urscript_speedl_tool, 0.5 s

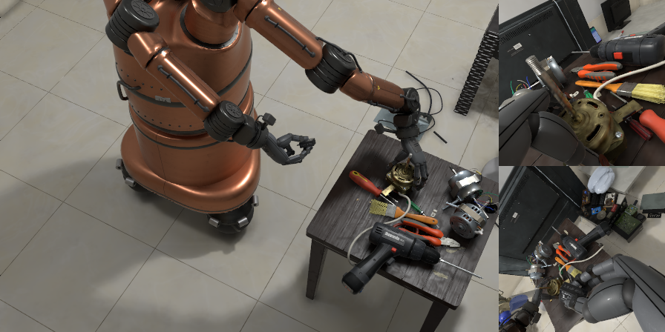R 106 1142 886, 84 21 50, 20 74 -64, 7, tips 13 30 104, 20 50 106, 5 50 105, -9 36 47. L 399 1421 977, -27 91 -30, -65 5 76, 81, tips 13 11 103, 17 -85 105, 3 -90 105, -11 -90 102. Camera 1460, -2 81 58, 100 2 0

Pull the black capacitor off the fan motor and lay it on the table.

speedl(in_tool([0.000, 0.000, 0.000, 0.00, 0.00, 0.00]), a=5) # right
rq_move(255) # right
set_thumb([0.000, 0.000, 0.000]) # right
set_index([0.000, 0.000, 0.000]) # right
set_middle([0.000, 0.000, 0.000]) # right
set_ring([0.000, 0.000, 0.000]) # right
speedl(in_tool([-0.006, 0.002, -0.026, 0.01, 0.00, -0.02]), a=5) # left
rq_move(0) # left
set_thumb([0.000, 0.000, 0.000]) # left
set_index([0.000, 0.009, 0.001]) # left
set_middle([0.000, 0.000, 0.000]) # left
set_ring([0.000, 0.000, 0.000]) # left
